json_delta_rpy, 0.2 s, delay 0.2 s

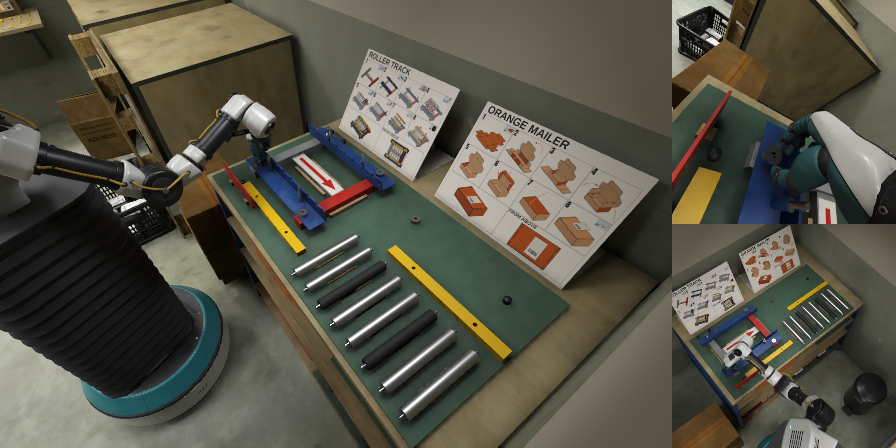R 580 -266 63, 0 0 -100, 50 87 0, 21, tips 15 28 124, 23 64 125, 6 65 125, -10 40 66, -22 39 59. Base. Camera -34 -1068 757, 53 43 -73, 58 -81 -6

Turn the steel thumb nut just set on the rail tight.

{"arm": {"position": {"x": -2.6, "y": 5.0, "z": -0.2}, "index": {"index_x": 1.1, "index_y": 1.9, "index_z": 0.2}}}
